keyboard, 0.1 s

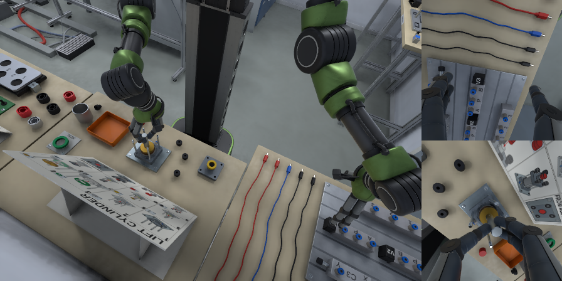R -146 612 420, -17 98 -12, -83 -20 -52, 6, tips 0 -10 144, 12 12 146, -12 15 146. L 436 586 225, 0 100 0, 36 0 93, 126, tips 0 75 145, 12 -74 147, -12 -74 147. Base. Camera 726, 9 82 56, 99 -10 0

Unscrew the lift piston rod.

R> f1 w1 q1 x6
